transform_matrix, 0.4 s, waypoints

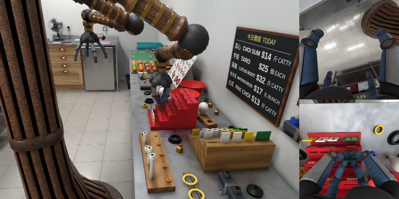R 547 -41 101, 0 0 -100, 94 34 0, 5, tips 0 -12 178, 12 -1 178, -1 12 179, -13 1 179. L 299 504 278, 0 0 -100, 0 -100 0, 195, tips 0 110 179, 110 0 179, 0 -110 179, -110 0 179. Base. Camera -86 -1006 602, 46 79 -39, 87 -50 2
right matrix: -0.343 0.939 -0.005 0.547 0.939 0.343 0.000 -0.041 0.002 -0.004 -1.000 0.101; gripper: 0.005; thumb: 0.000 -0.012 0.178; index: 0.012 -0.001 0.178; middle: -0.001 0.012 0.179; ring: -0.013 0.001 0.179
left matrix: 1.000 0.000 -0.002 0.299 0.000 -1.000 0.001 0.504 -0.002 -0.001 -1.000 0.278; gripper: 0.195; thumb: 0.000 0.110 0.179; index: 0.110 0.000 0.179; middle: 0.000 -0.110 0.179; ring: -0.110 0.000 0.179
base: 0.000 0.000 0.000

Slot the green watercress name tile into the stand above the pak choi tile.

right matrix: -0.343 0.939 -0.003 0.547 0.939 0.343 0.001 -0.041 0.002 -0.002 -1.000 0.093; gripper: 0.000; thumb: -0.001 -0.001 0.172; index: -0.001 0.002 0.170; middle: 0.001 -0.003 0.170; ring: 0.003 -0.004 0.169
left matrix: 1.000 0.000 -0.001 0.299 0.000 -1.000 0.001 0.504 -0.001 -0.001 -1.000 0.278
